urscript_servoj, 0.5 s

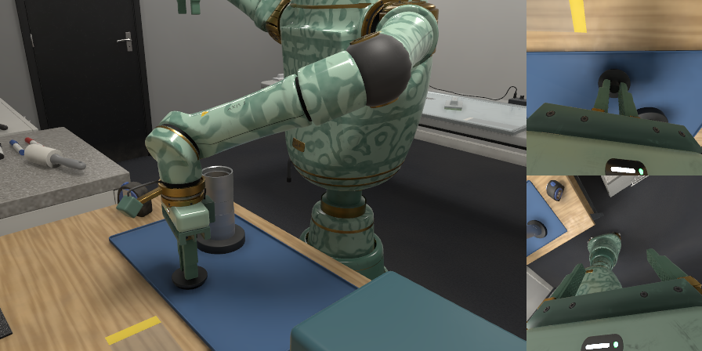R joints 137 48 -92 111 -103 135 -162, 353 -212 415, -1 0 -100, 0 -100 0, 110. L joints 91 46 -107 81 112 -82 60, 528 315 31, 0 1 -100, 0 -100 -1, 16. Torso joints 356. Base. Camera 670 907 426, -39 -84 -37, -91 42 0
servoj([2.3973, 0.8438, -1.5982, 1.9433, -1.7962, 2.3568, -2.8283]) # right
rq_move(0) # right
servoj([1.5842, 0.7973, -1.8731, 1.4123, 1.9615, -1.4271, 1.0415]) # left
rq_move(217) # left
set_torso([0.356])
set_base([0.000, 0.000, 0.0000])

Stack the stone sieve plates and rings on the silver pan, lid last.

servoj([2.3916, 0.8463, -1.5977, 1.9481, -1.7962, 2.3518, -2.8238]) # right
servoj([1.6702, 0.8184, -1.8952, 1.4681, 2.0226, -1.4871, 1.0819]) # left
rq_move(255) # left
set_torso([0.358])
set_base([0.000, 0.000, 0.0001])
